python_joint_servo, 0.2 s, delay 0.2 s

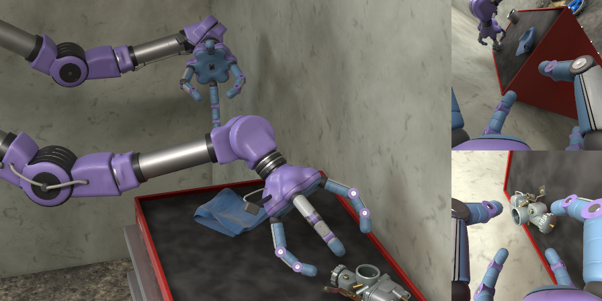R joints 52 10 55 -11 -78 -68, 878 -542 93, 53 -64 -56, 27 75 -60, 107, tips 0 -63 179, 63 0 179, 0 63 179, -63 0 179. L joints 49 9 54 127 -127 52, 720 104 128, -5 -96 -28, -99 7 -7, 60, tips 0 40 179, 146 0 157, 0 -40 179, -146 0 158. Camera 533 -1660 905, 11 88 -47, 99 -12 0
right.servo_j([0.905, 0.181, 0.958, -0.185, -1.357, -1.187])
right.gripper.move(0.107)
right.move_thumb(0.000, -0.063, 0.179)
right.move_index(0.063, 0.000, 0.179)
right.move_middle(0.000, 0.063, 0.179)
right.move_ring(-0.063, 0.000, 0.179)
left.servo_j([0.863, 0.161, 0.939, 2.220, -2.222, 0.901])
left.gripper.move(0.060)
left.move_thumb(0.000, 0.040, 0.179)
left.move_index(0.146, 0.000, 0.157)
left.move_middle(0.000, -0.040, 0.179)
left.move_ring(-0.146, 0.000, 0.158)

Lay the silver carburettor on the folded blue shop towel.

right.servo_j([0.905, 0.183, 0.942, -0.211, -1.335, -1.141])
right.move_index(0.064, 0.000, 0.179)
right.move_ring(-0.064, 0.000, 0.179)
